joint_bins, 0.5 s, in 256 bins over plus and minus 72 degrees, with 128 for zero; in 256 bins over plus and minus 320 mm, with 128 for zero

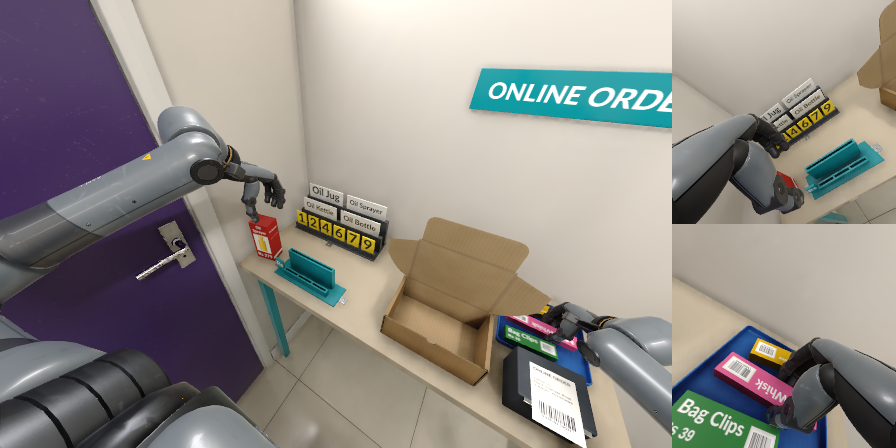R joints 34 56 -46 87 44 -45 50, 678 -300 24, 4 17 -98, 99 -10 3, 34, tips 17 19 124, 26 69 125, 6 69 125, -14 68 121. L joints -38 81 57 134 84 -75 29, 431 413 314, 0 0 -100, -100 0 0, 55, tips 17 -11 124, 27 -83 125, 6 -82 125, -16 -83 121. Torso joints 663. Base. Camera 125 44 611, 69 40 -60, 50 -87 0

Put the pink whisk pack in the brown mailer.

128 131 130 132 130 125 128 45 128 132 127 128 126 128 128 128 128 128 128 128 128 128 128 128 128 128 128 146 128 128 128 128 128 128 128 128 128 128 128 128 128 128 128 128
